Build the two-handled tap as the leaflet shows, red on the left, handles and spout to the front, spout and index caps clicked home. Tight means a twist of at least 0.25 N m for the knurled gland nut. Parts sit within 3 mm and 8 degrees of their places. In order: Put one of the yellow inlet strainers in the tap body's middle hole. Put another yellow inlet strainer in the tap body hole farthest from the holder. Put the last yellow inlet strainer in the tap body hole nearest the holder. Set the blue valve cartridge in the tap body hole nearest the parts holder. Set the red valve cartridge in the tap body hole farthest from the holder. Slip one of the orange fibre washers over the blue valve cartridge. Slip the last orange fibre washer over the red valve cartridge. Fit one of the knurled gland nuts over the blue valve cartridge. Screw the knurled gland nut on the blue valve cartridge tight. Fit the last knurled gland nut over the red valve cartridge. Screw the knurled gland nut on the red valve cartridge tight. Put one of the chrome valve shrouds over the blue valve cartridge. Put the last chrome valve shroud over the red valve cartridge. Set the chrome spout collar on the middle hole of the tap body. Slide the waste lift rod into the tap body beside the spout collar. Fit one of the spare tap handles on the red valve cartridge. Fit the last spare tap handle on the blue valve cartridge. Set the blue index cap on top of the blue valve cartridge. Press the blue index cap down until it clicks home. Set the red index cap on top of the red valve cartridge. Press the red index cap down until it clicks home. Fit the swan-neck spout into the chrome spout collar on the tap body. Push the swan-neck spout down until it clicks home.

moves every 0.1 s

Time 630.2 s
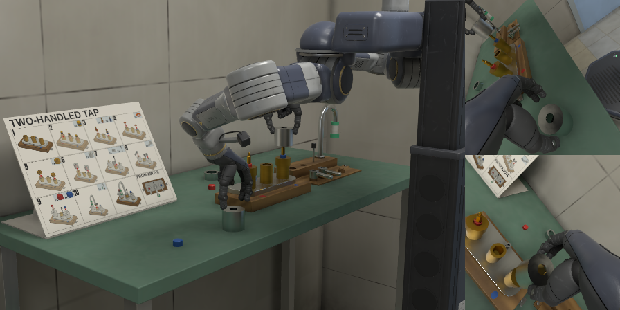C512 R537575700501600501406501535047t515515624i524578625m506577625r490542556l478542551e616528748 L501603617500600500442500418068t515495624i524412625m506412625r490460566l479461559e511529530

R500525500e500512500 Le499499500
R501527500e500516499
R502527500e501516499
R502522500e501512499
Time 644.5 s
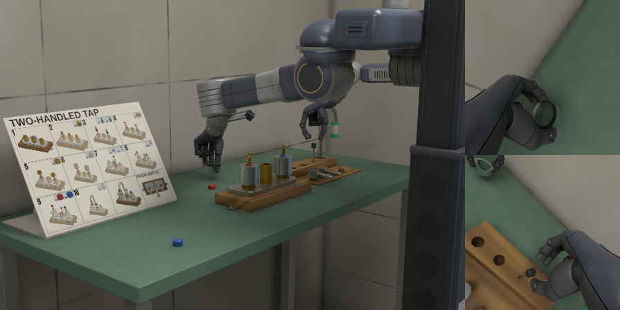C512 R568591767500600500414500551028t515525625i524568626m506568625r490540566l479539559e666536731 L485610740499600500541500409042t515482624i524425625m506425625r490460562l479461556e491545638

L522476467500504500500r500500497l500500498e478488470
L527480460500505500500t501478496r500499497l500500498e479490467
L528481459500505500500e483492470
L529482459499505499500t501477495r500499497l500499498e486492472
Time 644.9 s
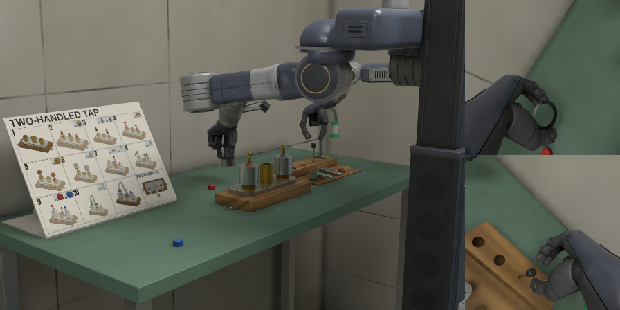C512 R568591767500600500414500551028t515525625i524568626m506568625r490540566l479539559e666536731 L498600722499600501533501406042t515483624i524426626m506426625r490459559l479460553e482540624

L529482459499505499500e488491473
L529483459499506500500e490491474
L529482459500506500500m500510497r500499499l500499499e492490476
L528482458500505499500e493492475
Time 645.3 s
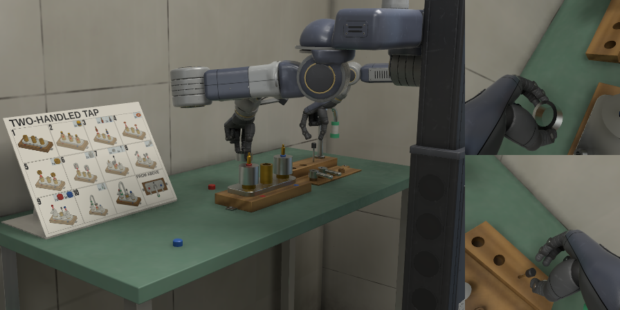C512 R568591767500600500414500551028t515525625i524568626m506568625r490540566l479539559e666536731 L510592705499600501525501403042t515483624i524426626m506426625r490459557l478459552e477536612

L528483458499505499500e495493478
L529484459499506500500r500499499l500499499e495491479
L528488461499505500500e497494483
L520500472499504500500e498500488
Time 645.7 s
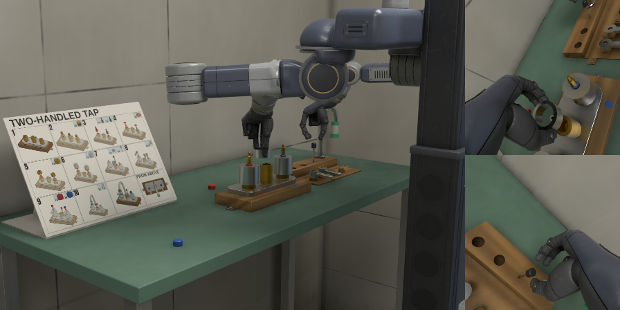C512 R568591767500600500414500551028t515525625i524568626m506568625r490540566l479539559e666536731 L522587688499600501518501402042t515483624i524426626m506426625r490458556l478458551e475533602

L512512484e499508493
L505511493500501499500e500508496
Le500500499
hold
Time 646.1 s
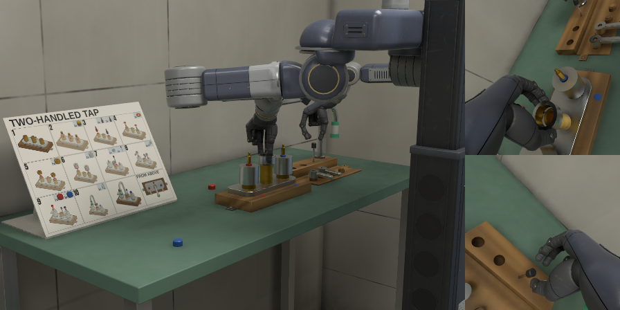C512 R568591767500600500414500551028t515525625i524568626m506568625r490540566l479539559e666536731 L524590685500600500516500401042t515483624i524426626m506426625r490458556l478458551e475534600

hold
L500502499
L500505500500500499500
L500507500
